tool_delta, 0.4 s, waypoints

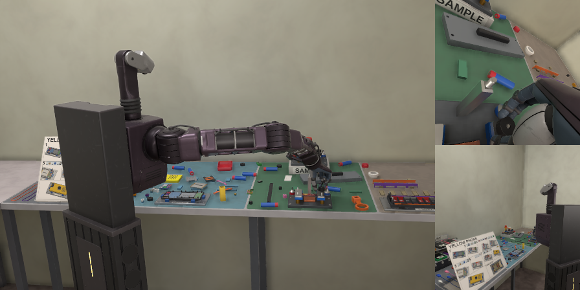R 353 611 1576, 0 100 1, 77 0 63, 24, tips 13 24 105, 20 56 105, 6 64 108, -8 33 56, -18 32 50. Base. Camera 669, -1 26 97, 100 5 0

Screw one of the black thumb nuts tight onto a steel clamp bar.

R464507501501500501496t500500500i500498500m499490497r500500500l500500500 B500500499
